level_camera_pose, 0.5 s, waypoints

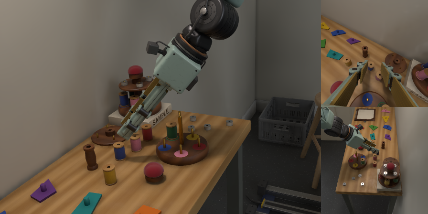R -117 396 828, -67 74 4, 5 -1 100, 48. Camera 487, -4 39 92, 100 9 0
R471599457433574504505499600048

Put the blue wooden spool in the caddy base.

R463602454434574488482500598048
